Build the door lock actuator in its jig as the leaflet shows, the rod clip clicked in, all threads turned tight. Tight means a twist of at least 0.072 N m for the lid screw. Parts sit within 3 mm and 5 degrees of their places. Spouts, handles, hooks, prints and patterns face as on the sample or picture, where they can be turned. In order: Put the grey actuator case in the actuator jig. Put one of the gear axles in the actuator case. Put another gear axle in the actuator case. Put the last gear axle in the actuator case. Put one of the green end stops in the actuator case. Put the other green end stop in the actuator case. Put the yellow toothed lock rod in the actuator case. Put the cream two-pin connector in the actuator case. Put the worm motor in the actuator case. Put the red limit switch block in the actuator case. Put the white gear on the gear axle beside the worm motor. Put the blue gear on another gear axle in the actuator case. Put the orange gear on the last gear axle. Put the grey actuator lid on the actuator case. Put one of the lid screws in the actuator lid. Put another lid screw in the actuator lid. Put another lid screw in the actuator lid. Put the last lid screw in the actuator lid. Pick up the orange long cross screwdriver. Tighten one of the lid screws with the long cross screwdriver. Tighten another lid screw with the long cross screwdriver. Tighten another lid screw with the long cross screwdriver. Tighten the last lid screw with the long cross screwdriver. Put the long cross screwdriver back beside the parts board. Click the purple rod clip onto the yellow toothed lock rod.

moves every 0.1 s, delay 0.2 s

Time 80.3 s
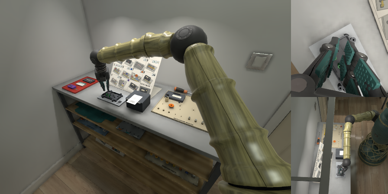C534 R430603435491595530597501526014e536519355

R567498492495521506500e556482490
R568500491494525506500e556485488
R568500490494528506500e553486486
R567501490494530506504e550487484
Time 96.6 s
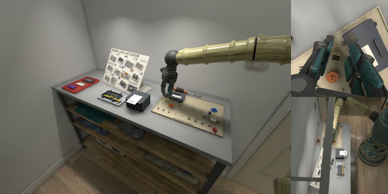C534 R535604422497598517598500520032e623519332

R499518497499499500500e502508504
R500514498
R500507500
R499501500501500500468
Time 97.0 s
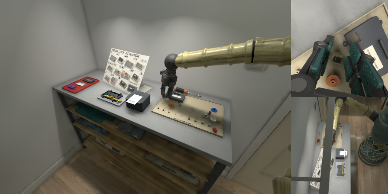C534 R534609421497599517598500520032e623520333

hold
hold
R500500500
R500499500
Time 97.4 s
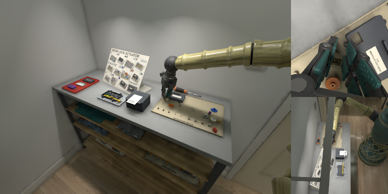C534 R534611421497598517598500521019e623521334

R500496500
R500491500
R499484500
R499477499e501494496
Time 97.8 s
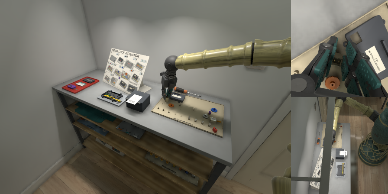C534 R535610421496598517598500521019e623521334

R497465500500502500500e499490494
R492455501499504500500e492483494
R474455503499507500500e476478502
R456465506500511500500e460476511
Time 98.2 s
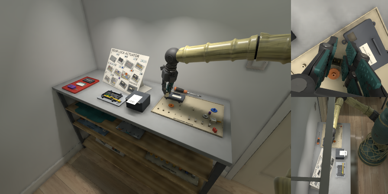C534 R534598421496598517598500519019e623518332

R443482508500514499500e448479517
R438493509500516500500e441483520
R436499509501517500500e438487520
R436500509501517501500e438491518
